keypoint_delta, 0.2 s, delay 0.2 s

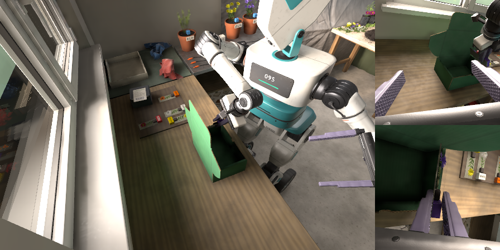R 71 673 626, -38 83 41, -29 -52 80, 18. L 348 564 339, -94 31 16, 4 -35 93, 128. Base. Camera 818, -7 73 68, 100 10 0

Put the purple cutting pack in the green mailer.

R499504493495494507498498499 L500500500500499501500499501
